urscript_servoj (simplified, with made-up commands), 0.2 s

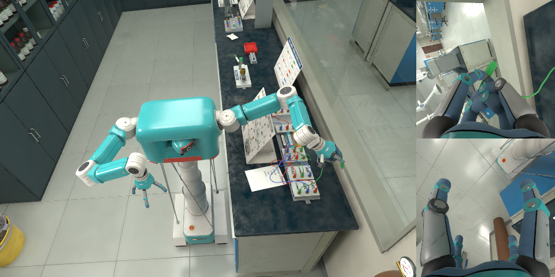R joints 86 40 -46 103 99 -115 -7, 401 -120 1176, 0 0 -100, 0 100 0, 126, tips 0 -73 123, 72 0 123, 0 72 123, -72 0 123. L joints 76 117 -68 102 -121 85 -63, 358 734 1251, 22 77 -60, 46 -63 -63, 0, tips 0 -18 96, 8 0 124, 0 16 67, -7 0 124. Torso joints 501. Base. Camera 1050 222 2226, -67 -5 -74, 3 100 -8
right: servoj([1.5056, 0.7002, -0.8084, 1.7989, 1.7340, -2.0024, -0.1257])
right: rq_move(0)
right: set_thumb([0.000, -0.073, 0.123])
right: set_index([0.072, 0.000, 0.123])
right: set_middle([0.000, 0.072, 0.123])
right: set_ring([-0.072, 0.000, 0.123])
left: servoj([1.3325, 2.0357, -1.1924, 1.7861, -2.1109, 1.4817, -1.0965])
left: rq_move(255)
left: set_thumb([0.000, -0.018, 0.096])
left: set_index([0.008, 0.000, 0.124])
left: set_middle([0.000, 0.016, 0.067])
left: set_ring([-0.007, 0.000, 0.124])
set_torso([0.501])
set_base([0.000, 0.000, 0.0000])

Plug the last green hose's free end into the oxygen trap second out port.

left: servoj([1.3350, 2.0630, -1.2346, 1.7790, -2.1383, 1.6145, -0.9295])
left: set_thumb([0.000, -0.023, 0.085])
left: set_index([-0.002, 0.000, 0.119])
left: set_middle([0.000, 0.017, 0.078])
left: set_ring([0.003, 0.000, 0.118])
